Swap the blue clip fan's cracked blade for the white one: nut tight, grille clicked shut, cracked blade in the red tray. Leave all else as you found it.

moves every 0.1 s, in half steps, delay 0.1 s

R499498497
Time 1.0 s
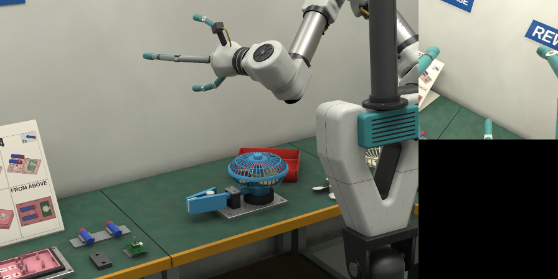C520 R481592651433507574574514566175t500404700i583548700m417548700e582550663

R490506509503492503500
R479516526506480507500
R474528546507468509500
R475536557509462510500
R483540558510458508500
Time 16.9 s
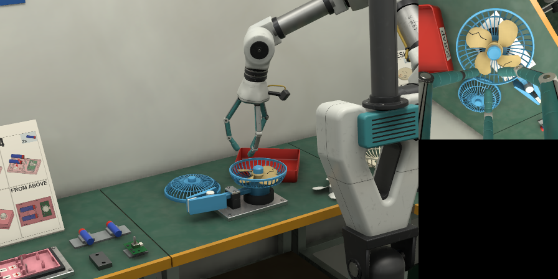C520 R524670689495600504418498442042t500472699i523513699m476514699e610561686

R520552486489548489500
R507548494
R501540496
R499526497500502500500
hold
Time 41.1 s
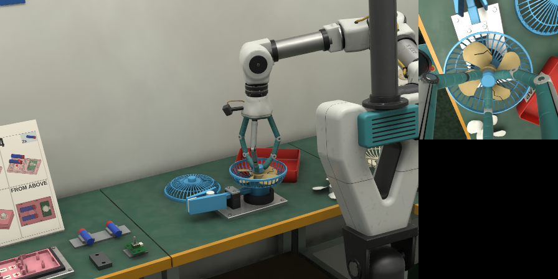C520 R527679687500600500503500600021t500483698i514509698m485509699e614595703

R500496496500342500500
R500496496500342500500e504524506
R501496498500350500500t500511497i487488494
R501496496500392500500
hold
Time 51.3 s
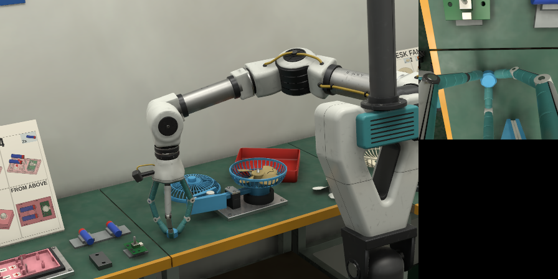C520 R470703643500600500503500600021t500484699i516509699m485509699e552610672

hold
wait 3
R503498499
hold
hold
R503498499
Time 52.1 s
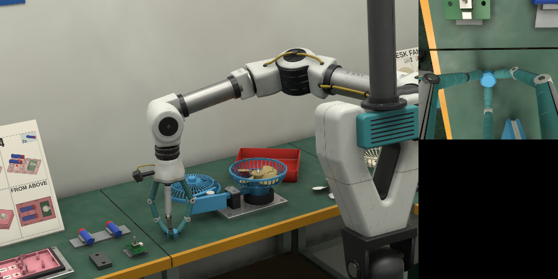C520 R470703643499600500503500600021t500483699i515509698m485509699e553610672

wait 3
Rt500506498i492495497m509495497
R501496498t500501500i500500501m501500500
Rt500499500i501500500m499500500
Rt500498500i501501500m499501500
Rt500498500i501501499m498501500
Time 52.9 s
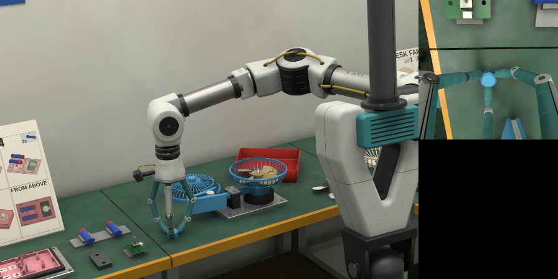C520 R470703643500600500503500600025t500482699i517510699m484510699e553610672

R501494498t500498500i502501500m498501500
R501482498t500492500i507504500m493504500
R503462499501500503500t500488500i510506501m490506500
R504430500502500511500e523450517
R508404501506502524500
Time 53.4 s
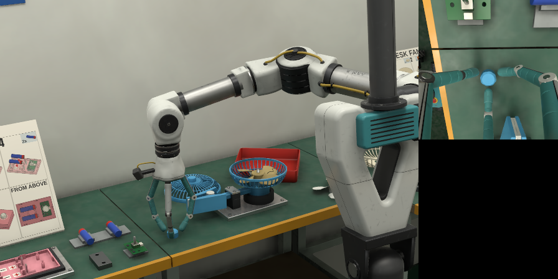C520 R470698643498600500503500600049t500469699i527515700m473516700e554607673

R523390507511502545500
R540390513517502564500
R566402529520502567500
R596420551520502556500
R619446570519502535500
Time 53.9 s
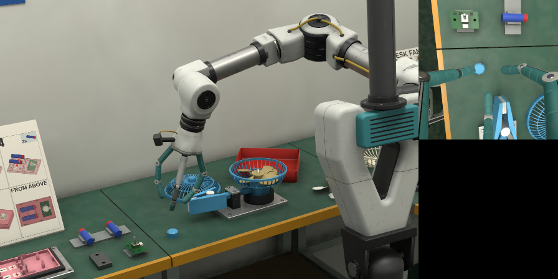C520 R475678647464593511506490599051t500468699i528516700m472516700e577585686

R631472585517504513500e639450550
R634488593513506494500e626466539
R633496595509508482500e617478531
R627498599501508462500
R622502601488508434500
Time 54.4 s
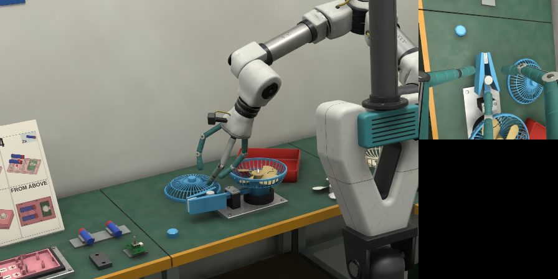C520 R501673666459589522510481598051t500468699i528516700m472516700e604577694

R611504597478508421500
R599512584473506428500
R574524560478504449500
R547538535487502472500
R520546514
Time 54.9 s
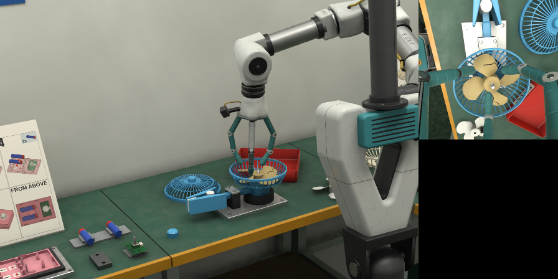C520 R526676683501600509508491599051t500468699i528516700m472516700e608583698

R506544502
R499534497
hold
hold
R499500497
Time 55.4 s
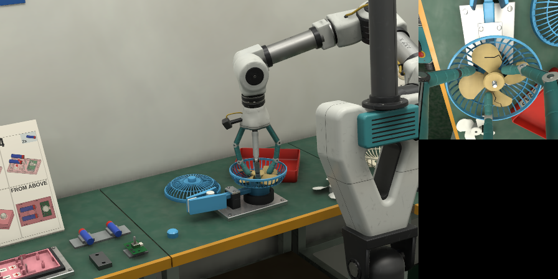C520 R527684684505600508508492599051t500468699i528516700m472516700e607587699

hold
hold
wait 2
R497498497
hold
hold
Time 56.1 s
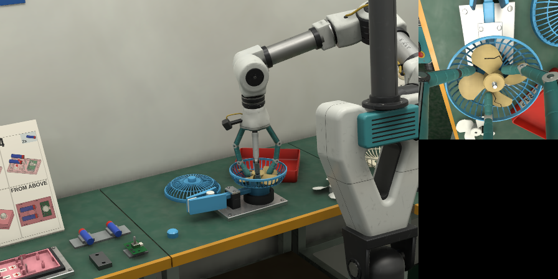C520 R527684684505600508508492599051t500468699i528516700m472516699e606587699

hold
hold
Rt500505500i495497500m505497500
Rt500511500i490494500m509494500
Rt500511500i489494500m510494500
Rt500512500i500500499m500501500
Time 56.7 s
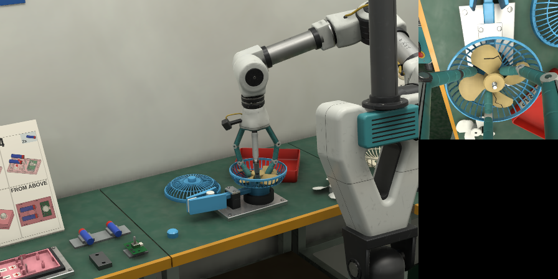C520 R527684684505600508508492599038t500477699i523513700m476513700e606587699

Rt500500499i495498498m505498498
Rt500501498i489494496m511495496
Rt500504497i483491495m517491495
Rt500508498i482491495m518491495
hold
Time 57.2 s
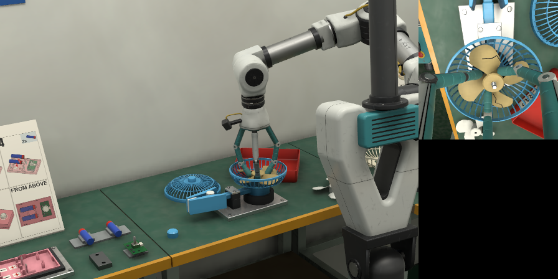C520 R527684685505600508508492599031t500485697i522510699m477512699e606587699

hold
Rt500502499
hold
Ri482493495
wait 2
R500484496e501490496
R500470496i482494495
R498458495
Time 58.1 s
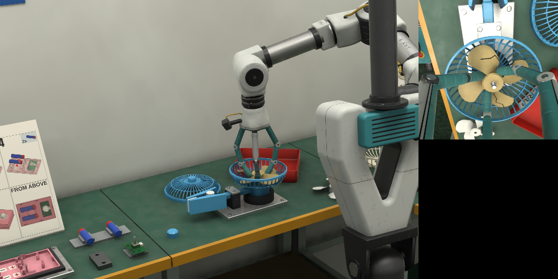C520 R527683685505600508508492599029t500486696i522510699m477511699e607585699

R498454495
R498454495
R500452500m518494495
R503454520
R509458550t500503499
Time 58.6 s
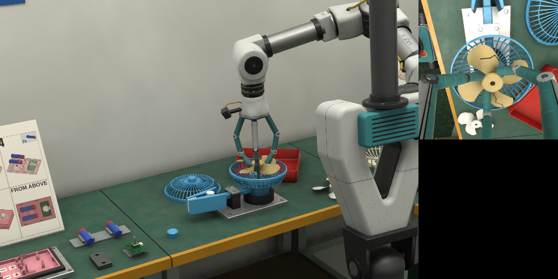C520 R527674685505600508508492599029t500485697i522509699m477510699e608581697

R515468591i482496495
R521478627m518495495e540516513
R524490652e537522514
R527498662e527528514
R526514664e520536516
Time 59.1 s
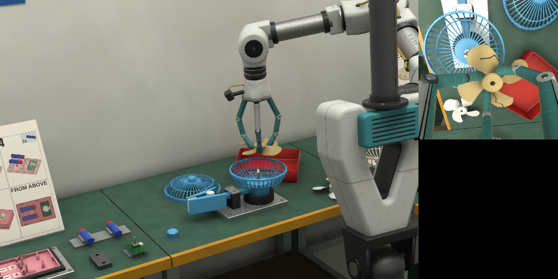C520 R531670707505600507508492599029t500486697i522509699m477510699e616584700

R527530657
R524562637
R518586611
R511594573
R505580538
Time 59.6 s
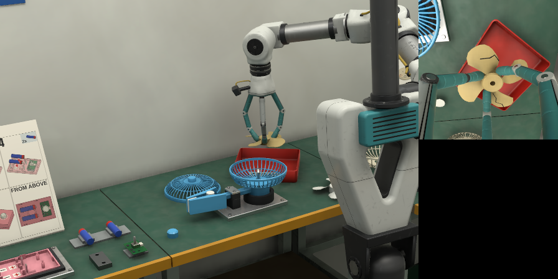C520 R536680736505600507508493599029t500486696i522509699m477510699e616595703

R502550511
R499524502
hold
Rm519496495
hold
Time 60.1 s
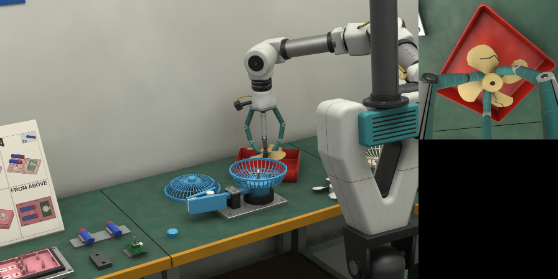C520 R536689740505600508508492599029t500486696i522509699m477510699e615599704

hold
R504490501m518495495
R507490505499500502500
R506512507
R503542503
